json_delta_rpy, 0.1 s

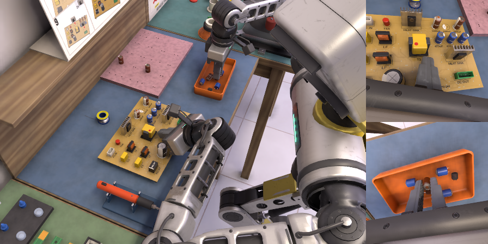R 276 -346 796, 0 0 -100, 26 97 0, 14. L 402 -90 789, 67 -40 -63, -52 -86 0, 0. Base. Camera 292 487 1535, 7 -64 -76, -99 -14 3

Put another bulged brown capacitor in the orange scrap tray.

{"right": {"grip": 0.00}}
